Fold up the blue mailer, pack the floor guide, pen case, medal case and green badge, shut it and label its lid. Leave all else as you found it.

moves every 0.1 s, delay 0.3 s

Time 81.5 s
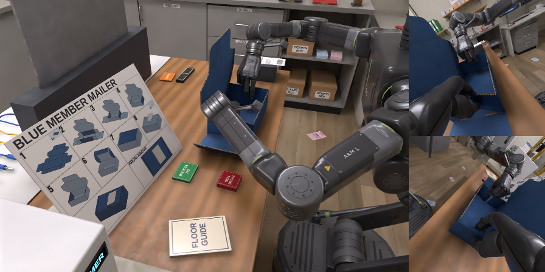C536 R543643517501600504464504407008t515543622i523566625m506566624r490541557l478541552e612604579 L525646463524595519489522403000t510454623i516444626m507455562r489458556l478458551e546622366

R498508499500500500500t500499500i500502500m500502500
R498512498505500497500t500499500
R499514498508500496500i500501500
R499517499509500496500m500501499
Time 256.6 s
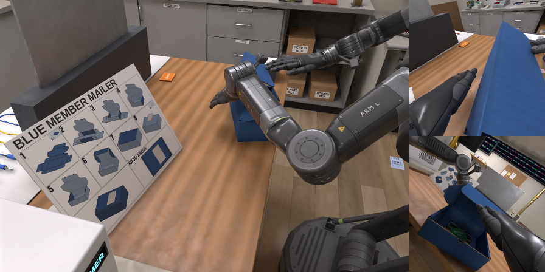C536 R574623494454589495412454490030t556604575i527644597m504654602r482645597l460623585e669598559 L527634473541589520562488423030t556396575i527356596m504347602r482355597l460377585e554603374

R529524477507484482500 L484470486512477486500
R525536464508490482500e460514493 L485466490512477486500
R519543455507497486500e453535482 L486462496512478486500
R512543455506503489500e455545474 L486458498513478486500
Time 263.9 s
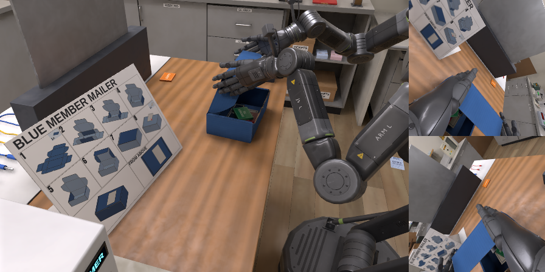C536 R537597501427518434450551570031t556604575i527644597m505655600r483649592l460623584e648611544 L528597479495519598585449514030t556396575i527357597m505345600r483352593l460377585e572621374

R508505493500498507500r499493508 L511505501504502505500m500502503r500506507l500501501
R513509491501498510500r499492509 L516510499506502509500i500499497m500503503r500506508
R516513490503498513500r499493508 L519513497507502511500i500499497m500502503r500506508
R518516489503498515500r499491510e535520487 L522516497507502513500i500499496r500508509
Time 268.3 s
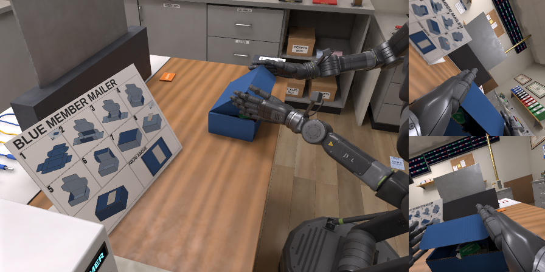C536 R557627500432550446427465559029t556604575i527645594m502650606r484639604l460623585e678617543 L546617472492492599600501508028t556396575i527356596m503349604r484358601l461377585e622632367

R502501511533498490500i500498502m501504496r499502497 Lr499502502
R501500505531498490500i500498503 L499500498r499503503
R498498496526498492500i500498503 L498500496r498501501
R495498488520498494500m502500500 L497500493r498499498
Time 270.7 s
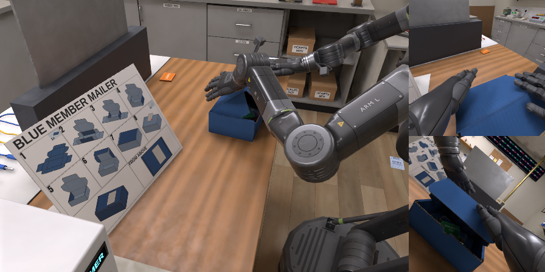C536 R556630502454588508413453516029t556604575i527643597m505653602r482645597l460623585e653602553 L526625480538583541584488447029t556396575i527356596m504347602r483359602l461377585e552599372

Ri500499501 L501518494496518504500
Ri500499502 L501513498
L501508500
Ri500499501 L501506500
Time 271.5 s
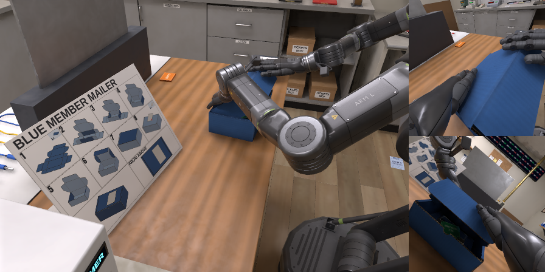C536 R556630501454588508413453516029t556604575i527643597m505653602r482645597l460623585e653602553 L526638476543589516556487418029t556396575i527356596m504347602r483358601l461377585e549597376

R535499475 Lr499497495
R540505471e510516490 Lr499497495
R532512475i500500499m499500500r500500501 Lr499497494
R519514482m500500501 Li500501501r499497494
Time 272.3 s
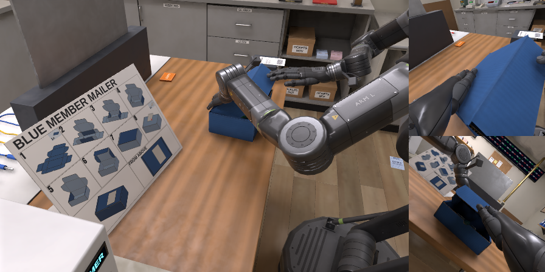C536 R574632487454588508413453516030t556604575i527643597m504654602r482645597l460623585e658610548 L526638476543589516556487418029t556396575i527356596m504347602r482355598l461377585e549597376

Lt500500499i499501501r500498498
R499501499500501500500 Lt502500500r500498497
R497505497500503500500 Lt503501500i499501502r500497496
R495508497500503500500 Lt501500500
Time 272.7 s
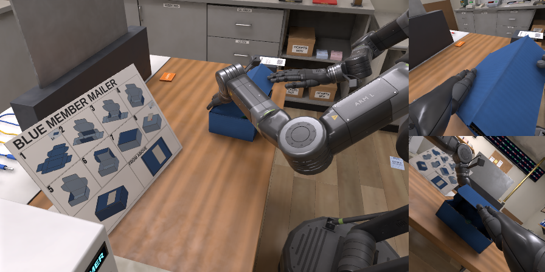C536 R574633487454588508413453516030t556604575i527644596m505653602r482645598l460623585e658611547 L526638476543589516556487418029t554396574i527356596m504347602r482357600l461377585e549597376

R494510499500502500500m500500499 Lt499500500r500498497
R494511502 Li500500501
R493511503m500499501 Lt498499501i500501501
R494510503m500499502 Li500503503r500498498
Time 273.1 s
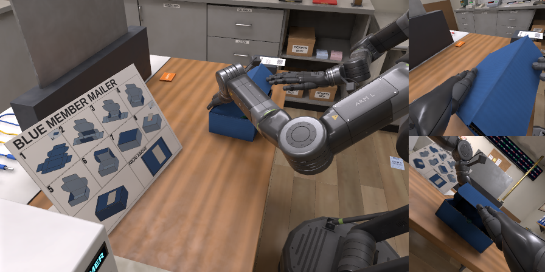C536 R572635486454588510414453519030t556604575i527644596m504654601r482645598l460623585e657613545 L526638476543589516556487418029t557396574i526356597m504347602r482356599l461377585e549597376

R495509502m500499502 Lt498499501i500504504
R498509501m501497504 L502501499501501502500t501500500i500500499r500497497
R501510500e500500500 L502505497502503506500t501500500r500497496
R503510499 L502508496503504509500t499500500i501499497
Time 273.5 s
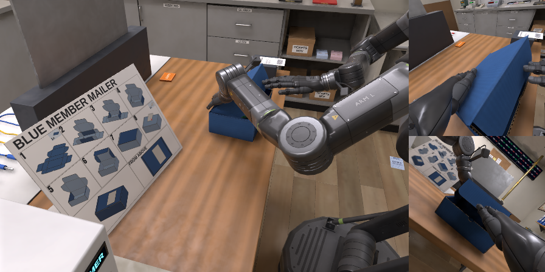C536 R570639487454588510414453519031t556604575i527644596m504657598r482645598l460623585e657614544 L526638476543589516556487418028t555396574i526358599m504347602r483356599l461377585e549597376

R504510499m500496504 L503508497503503510500t499500500i501499498
R503509499m500496504 L504508498503501509500t501500500i501499498
R503509499m499496504 L504508499503501509500i501500498
R502508499 L503508499503501509500i501500497
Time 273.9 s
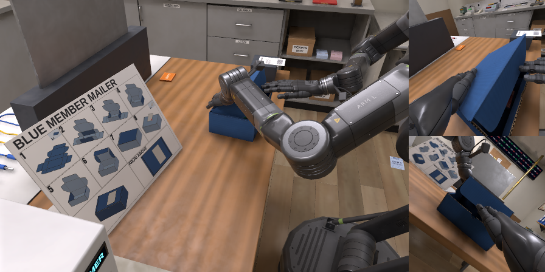C536 R570644487454588510414453519031t556604575i527644596m505655600r482645598l460623585e658614544 L525639475536592518555495416028t554396574i526357598m504347602r483354597l461377585e551598374

R502508500m499497503 L503507500503501508500
R501506500 L503505500502500506500i501502500
Rm499500500 Li501501498
Rm499501499 L502501500i501501500
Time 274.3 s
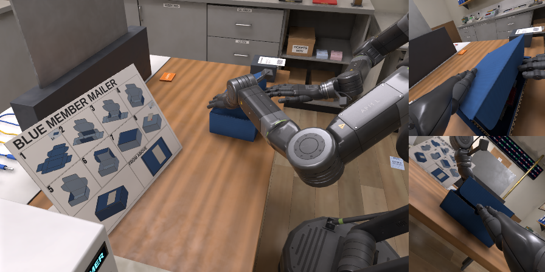C536 R571647487454588510414453519029t556604575i527644596m505651604r482645598l460623585e660615543 L525642475525594523554506416029t556396574i527356596m504347602r483354597l461377585e553600370

Rm499502499
Rm499502498 Li500500501
L502501500500501502500t501501501
R502498500 L502504499502500505500i500500502
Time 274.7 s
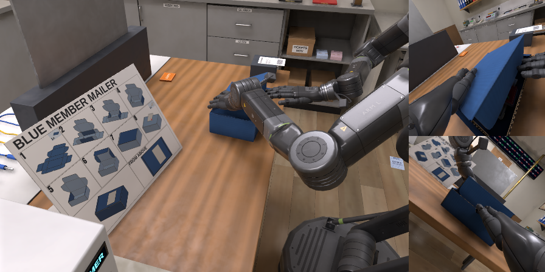C536 R571649487454588510414453519028t556604575i527644596m505650605r482645598l460623585e660616543 L525643475521595524554509416028t555396574i528357594m504347602r483354597l461377585e554601369

R504498499m499503497 L503507499503500509500i499501503
R508498497 L503509499505500512500i499501503
R511498496m500503497 L503510499505500514500i499501502
R516497495m500503496 L503511499505500515500i500501502
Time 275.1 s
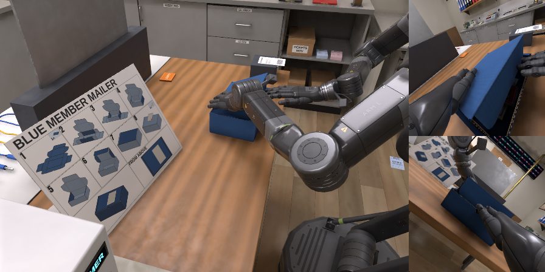C536 R571648487454588510414453519028t556604575i527644596m504650605r482645598l460623585e660616543 L525644475518595526554513417029t555396574i528356595m504347602r483354596l461377585e555601369

R520497495e509500501 L503510500506500515500
R524498498m500501499e513498504 L501510501506501515500
R525498505m500499501e518495509 L501510501505501515500
R526498516e525488516 L500510501505500514500
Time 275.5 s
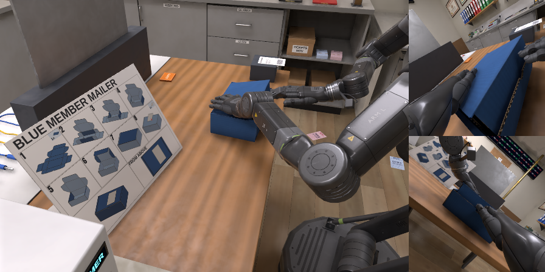C536 R576648485454588510414453519030t556604575i527644596m504654601r482645598l460623585e663616542 L525647475500595532550528418029t555396574i526356596m504347602r483354596l461377585e559605365

R523497528e528480522 L501508501504500512500
R518497539e531470528 L500507501503500510500
R513497546e531464529 L499506501502500508500t502501500
R508495549e529461527
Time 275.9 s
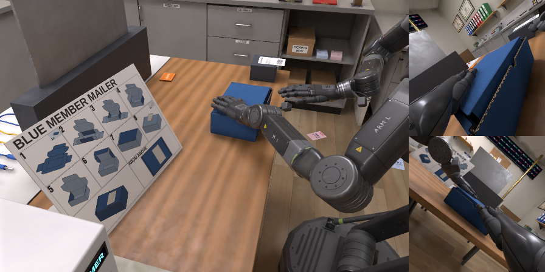C536 R586647488454588510414453519030t556604575i527644597m504653602r482645598l460623585e670614546 L524651475483590540544543421029t555396575i526356597m504347602r483354596l461377585e566611363

R504494549e526461523 L499502501
R498491545e520464518 L500497500499500498500
R493488542e515468514 L501491499498500495500
R489484534e508474511 L501481495498500494500
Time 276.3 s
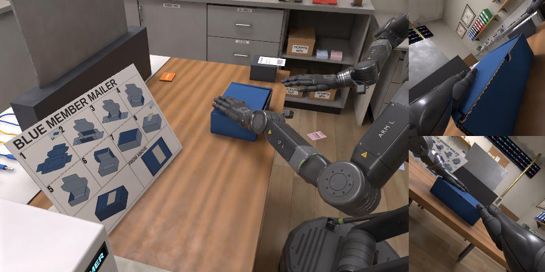C536 R591646506454588510414453519030t556604575i527644597m504653602r482645598l460623585e682601557 L524652476476587542540548422029t556396575i527357597m504347602r483354596l461377585e571615363

R485481529 L500472489498500493500t499499500i500500499
R477478526 L499466478497500492500
R469476528 L499464470497500492500i500499499
R465477525 L499469467497500493500t500500499
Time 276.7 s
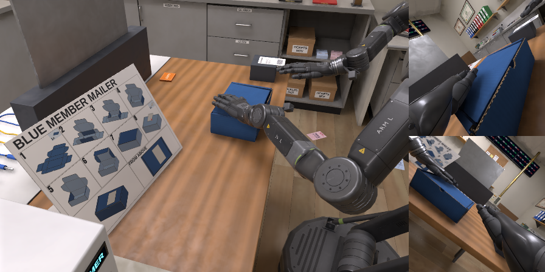C536 R588641522454588510414453519030t556604575i527644597m504653602r482645598l460623585e689588563 L524647475481590540543544421030t557397575i527357598m504347602r483354596l461377585e568612362

R467481521 L500476469498501494500t500500499
R472485516 L500482474498501495500t499500500
R478488513e485494504 L500485479499500496500
R483491510 L500488483499500497500
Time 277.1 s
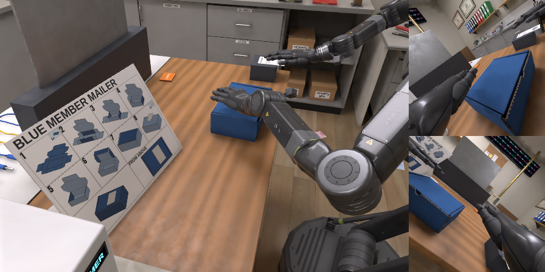C536 R576632533455589510414454519030t556604575i527644597m504653602r482645598l460623585e685582566 L524635463491593536547536420029t556396574i527356596m504347602r483354596l461377585e562599352

R488493508 L500491487499500498500
R493495504 L500494492
L501497497
hold
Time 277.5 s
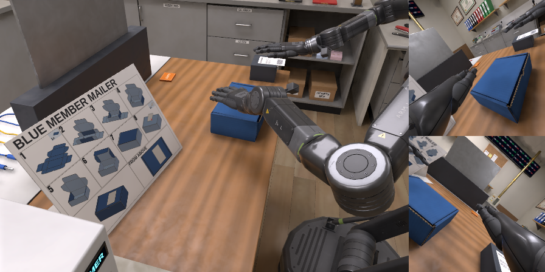C536 R568628538455589510413454519030t556604575i527644597m504653602r482645598l460623585e679580567 L524629455495594534549532419029t555396574i527356597m504347602r483354596l461377585e562590344

R501500500
hold
hold
hold
Rt510492504i500495506m501498503r500498501
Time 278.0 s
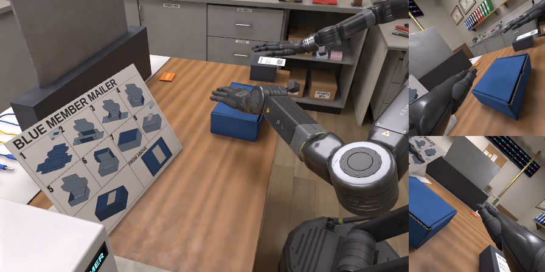C536 R566627539454588510414453519030t556604575i527644597m504653602r482645598l460623585e677580567 L524628453496594534549532419029t555396574i527356597m504347602r483354596l461377585e562588343

Rt522467520i499487513m501487511r501476517l501492508
Rt514438538i498472523m502470520r504426518l506458520
Rt480415544i498473519m502465518r507403482l515425501
Rt441414531m501468512r507425454l516430471
Rt449445513i499487507m500481505r504469453l506459460
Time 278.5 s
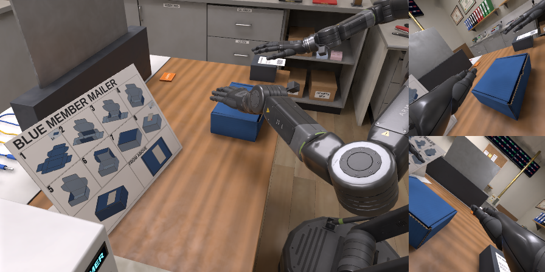C536 R566627539454588510414453519039t572586586i526635606m505645610r483630609l461618590e677580567 L524628453496594534549532419029t555396574i527356597m504347602r483354596l461377585e562588343

Rt467472499l505490474
Rt487489497m500497500r500500492l504499489
Rl502500495 B500499499
B497491496
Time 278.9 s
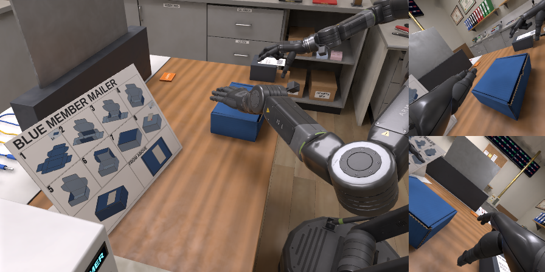C536 R567627539454588510414453519096t524495625i524610623m506608625r490540571l477539567e677580567 L524628453496594534549532419029t555396574i527356597m504347602r483354596l461377585e562588343

B492477489
Rl500500499 B487463482
B484454478
B484453477
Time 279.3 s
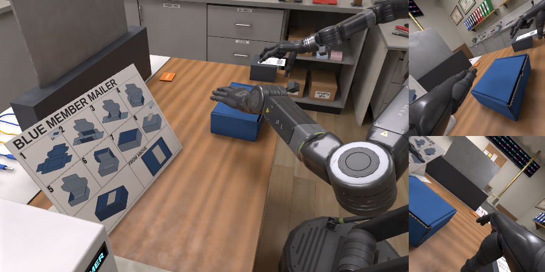C536 R568627540455589511414454519096t515487623i524605625m506606625r490540566l479539560e679580568 L525629455497594534548532418029t555396574i527356597m504347602r483354596l461377585e562588344

B487461481
B492475488
hold
hold
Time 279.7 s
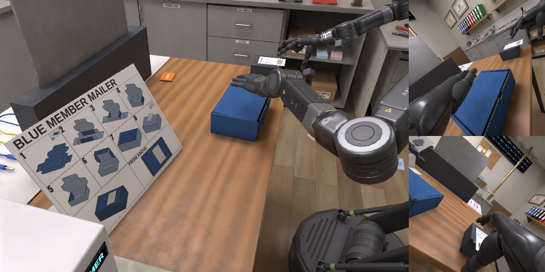C536 R591627559455588513415453525096t515487623i524605625m506606625r490540566l478539560e700580578 L543628477498594534543532415029t555396574i527356597m504347602r483354596l461377585e570588361

hold
hold
hold
hold
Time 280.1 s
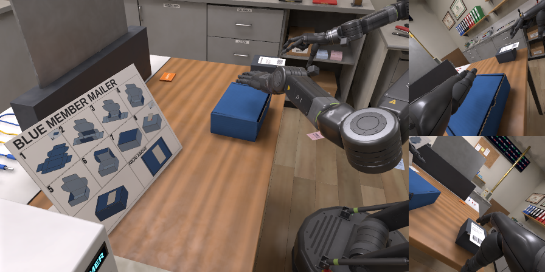C536 R594627560455588514415453526096t515487623i524605625m506606625r490540566l478539560e707580581 L545629479499594534542532415029t555396574i527356597m504347602r483354596l461377585e574587366

hold
hold
hold
hold
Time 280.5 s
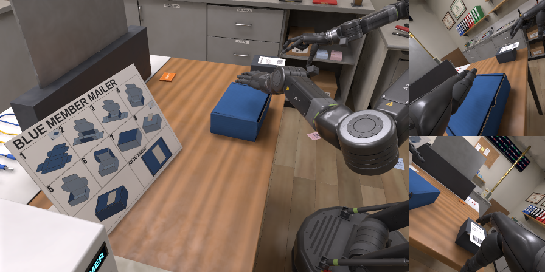C536 R595627562455588514416453526096t515487623i524605625m506606625r490540566l478539560e707580581 L546628480499594534542532415029t555396574i527356597m504347602r483354596l461377585e574588366

R503504506503500509500t500502501i500498501m500498500
R506509513505500519500t500507502i500492501m500493500
R510513516506499523500t500511501i500488500m500488500
R509511515506499522500t500512501i500489500m500488500
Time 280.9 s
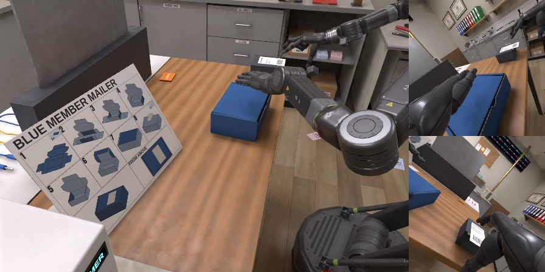C536 R594627561455588514416453526096t515487623i524605625m506606625r490540566l478539560e707580581 L545628480499594534542532415029t555396574i527356597m504347602r483354596l461377585e574588366

R508512514507500521500t500511500i500490500m500488500
R507513515507500522500t499510500i500488500m500488500
R507514516507500523500t500511500i500489500m500488500e502523486
R506511512505499519500t500511500i500489500m500488500e497516491
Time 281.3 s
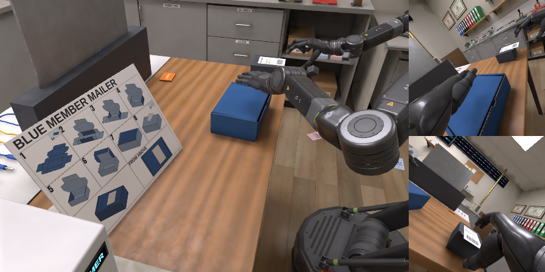C536 R596631568431570520433428520077t516500625i524591625m506593625r490540566l478539560e717589575 L546628480499594534542532415029t555396574i527356597m504347602r483354596l461377585e574588366

R503505504503499511500t500510500i500488500m500488500
Rt500509500i500495500m500490500
Rt500509500i500495500m500495500
R501499500500500500500t500500499i500497500
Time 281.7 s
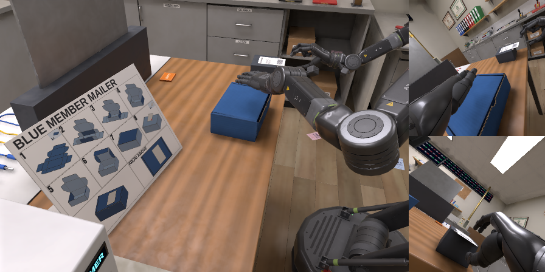C536 R598635573415547525455412513050t515513625i524577626m506578625r490540566l478539560e719598570 L546628480499594534542532415029t555396574i527356597m504347602r483354596l461377585e574588366

Rt500505499i500494499m500496499r500500498l501501498
Rt500503500i500499500m500499500r500501500l501500500
R498500501t500505500i500498500m500499500r500500499
R488503503501499501500t500501500i500502500r500500501l500500501
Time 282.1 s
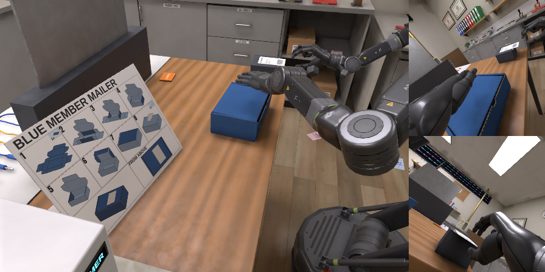C536 R598635573414545525457411513036t515520624i524570626m506571625r490540566l478539560e718599569 L546628480499594534542532415029t555396574i527356597m504347602r483354596l461377585e574588366

R477506506501499503500m500501500
R473506507
R475504507500499502500
R480500505
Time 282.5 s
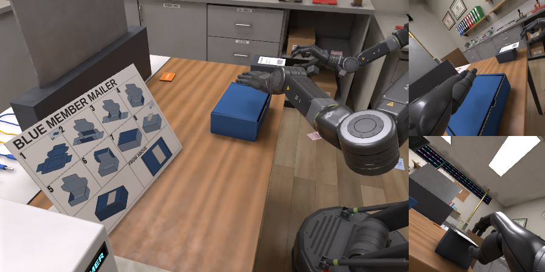C536 R596636574414544525457410512030t515524624i524569625m506569625r490540566l479539560e717600569 L546628480499594534542532415029t555396574i527356597m504347602r483354596l461377585e574588366

R485499504500500500500
R492499502
hold
hold
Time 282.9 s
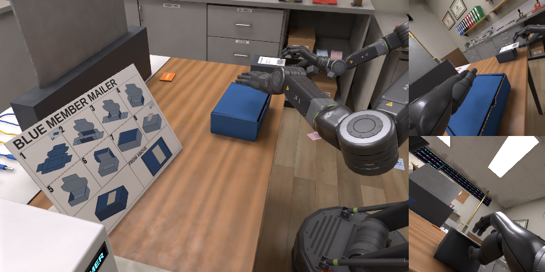C536 R586637576412542524460409511032t515524624i524570625m506570625r490540566l479539560e708605568 L545629480499594534542532415029t555396574i527356597m504347602r483354596l461377585e574588366

hold
Rt500504500i500496500m500495500
hold
Rt500504500i500496500
Rt500503500i500496500m500495500
Rt500503500i500496500
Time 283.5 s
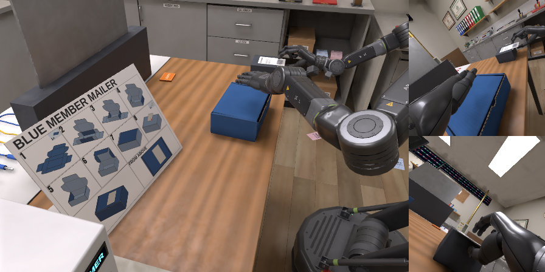C536 R585637577413542524459409511030t515524624i524569625m506569625r490540566l479539560e706605568 L545628480499594534542532415029t555396574i527356597m504347602r483354596l461377585e574588366

Rt500503500i500496500m500495500
Rt500503500i500495500m500495500
Rt500503500i500495500m500495500
Rt500504500i500495500m500495500
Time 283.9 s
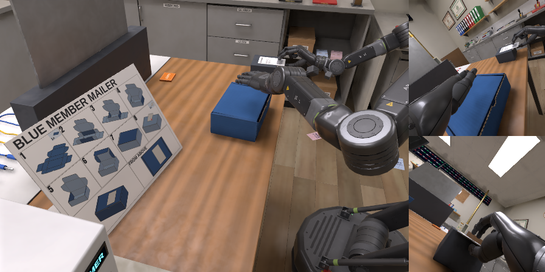C536 R585637577413542524459409511019t515529624i524564625m506563625r490540566l479539560e706605568 L545628480499594534542532415029t555396574i527356597m504347602r483354596l461377585e574588366

Ri500495500m500495500
Rt499504500i500495500m500495500
Rt499504500i500495500m500495500
Rt500504500i500495500
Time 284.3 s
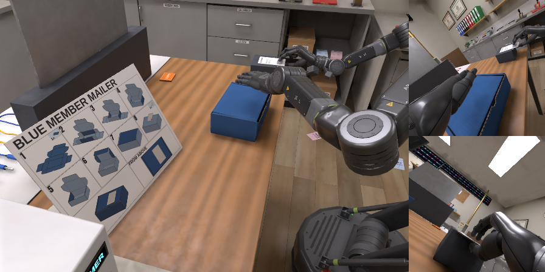C536 R585637577413542524459409511010t516533624i524558625m506557625r490540566l479539560e706605568 L545628480499594534542532415029t555396574i527356597m504347602r483354596l461377585e574588366

Rt500504500m500499500
Rt501503499i499498499m500498499
Rt501509497i498496498m500495497r500500498l500500498
Rt502513495i498494497m500492496r500500497
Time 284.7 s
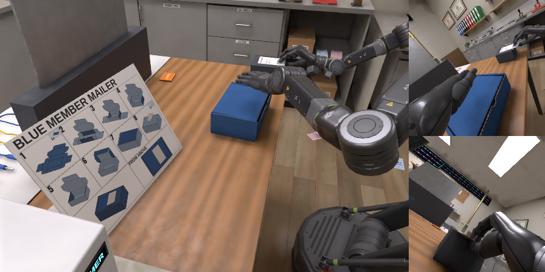C536 R585637577413542524459409511001t515536624i524552626m506552626r490540566l479539560e706605568 L545628480499594534542532415029t555396574i527356597m504347602r483354596l461377585e574588366

Rl501500497
Rt501513495i499493497m499492496r500500497
Rr500500497l501501497 L499500499500501500500
R501499499t501512496r500500497 L490502492499506501500
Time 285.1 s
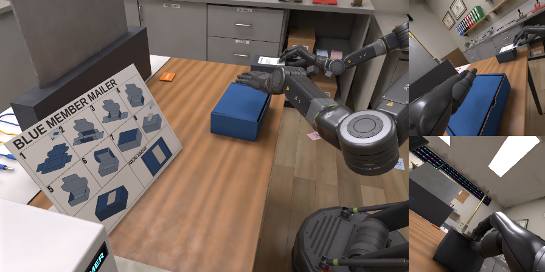C536 R585637577413542524459409511000t515538624i523552625m507552625r490540564l479539558e706605568 L545628480499594534542532415029t555396574i527356597m504347602r483354596l461377585e574588366

R502497499r500500497l500500498 L478504483498512502500
R504495499r500500497l500500498 L469504477498515502500
R506492498l500500498 L468504475499515502500
R509487497 L469504475499516502500
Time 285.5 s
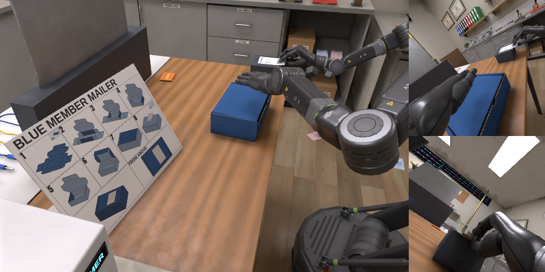C536 R585637577413542524459409511000t515539624i524551625m507551625r490540561l479540555e706605568 L544629479500594534539531413029t555396574i527356597m504347602r483354596l461377585e573586366

R514475496r500501498l500501498 L469504475498518503500
R514464497 L470503476498518503500
R509462499 L473503480499515502500
R503463499i498494498r499501499l500501499 L478503483499512502500
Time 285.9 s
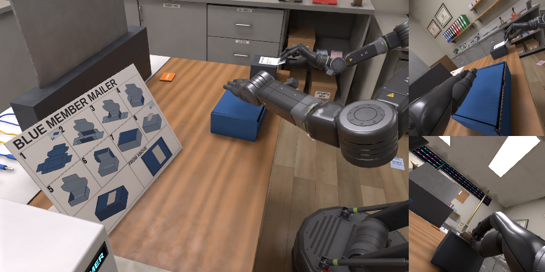C536 R586634576413543524459410511000t515539624i524550625m506550625r490540558l479540553e708604568 L531631469504595531520530407029t555396574i527356597m504347602r483354596l461377585e571582366

R499456498e506483509 L483503487499509501500
R495450493e502484509 L488501491499506501500
R488454480500501501500t501512496r500502500e491493506 L494500495499503501500
R480467466e479506501
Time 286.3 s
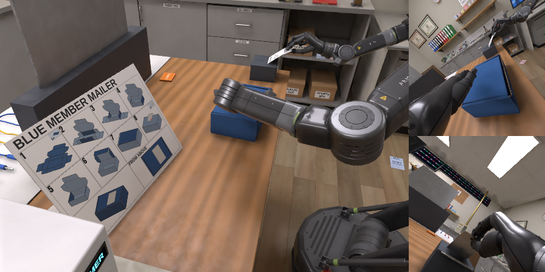C536 R590621575413543524459410512000t515539624i524550625m506550625r490541556l478541551e715598571 L520633461507596529498529404029t555396574i527356597m504347602r483354596l461377585e569586372

R474482456500502500500e467517496
R471493452e460524490
R469499450e456527485
R470499451500501500500e454526481
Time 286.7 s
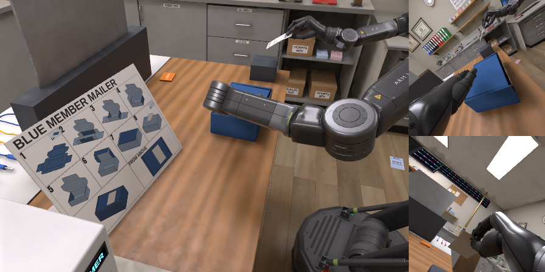C536 R585604568413542525460409512000t515539624i524550625m506550625r490543556l478542551e712595574 L517634458508596527492528404029t555396574i527356597m504347602r483354596l461377585e568587375

R470499450500502500500e453524478
R470499450e452522474
R470499451501501500500e453519471
R471499451500501500500e454517468
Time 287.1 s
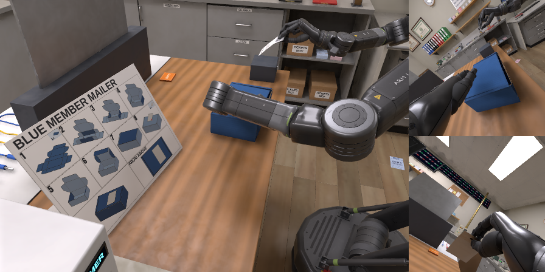C536 R572602549413543527459409513000t515539624i524550625m506550625r490543556l478542551e695605569 L517634458507596527492528404029t555396574i527356597m504347602r483354596l461377585e568586375

R471499451500502500500e455514465
R471499451e456511462
R471499452500502501500e459508460
R472503452e462506458
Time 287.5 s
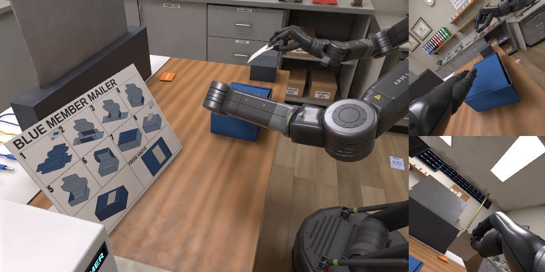C536 R559602529414543529459410513000t515539624i524550625m506550625r490543556l478542551e676613557 L517634458507596527492528404029t555396574i527356597m504347602r483354596l461377585e568586375

R473510455500501500500e467505458
R477519462500501500500e476504462
R484524472e484504469
R491525482e492503478
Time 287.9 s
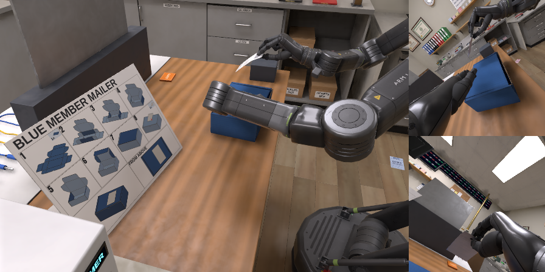C536 R547603510415542531460409514000t515539624i524550625m506550625r490543556l478542551e659616541 L517634458507596527492528404029t555396574i527356597m504347602r483354596l461377585e568586374

R496522490e495501487
R497516494500500500500e494498493
R499508497e495497498
hold
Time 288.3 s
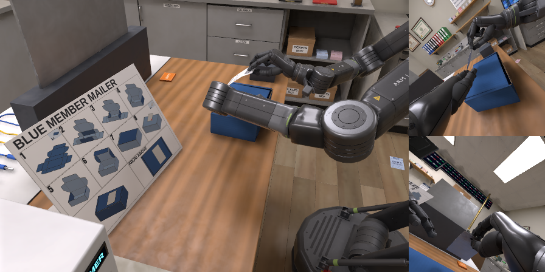C536 R539612497415542532461409515000t515539624i524550625m506550625r490543556l478542551e651618529 L517634458507596527492528404029t555396574i527356597m504347602r483354596l461377585e568586374

hold
hold
hold
hold
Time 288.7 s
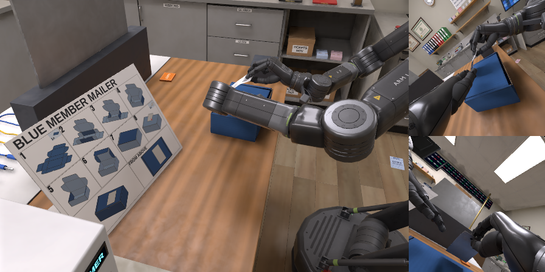C536 R538616496415542532461409515000t515539624i524550625m506550625r490543556l478542551e650617528 L517634458507596527492528404029t555396574i527356597m504347602r483354596l461377585e568586374

hold
R502499501
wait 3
R501504502500499500500
R501510503
